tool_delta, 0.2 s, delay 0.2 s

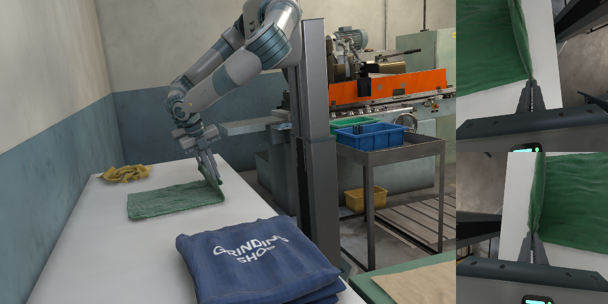R -151 372 1432, 29 96 -4, -93 27 -23, 6. L -85 360 1191, 24 96 16, 94 -27 21, 4. Base. Camera 1287, -3 23 97, 99 11 0

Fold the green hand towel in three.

R499542515512500501499 L496448518488500500499 B500500500
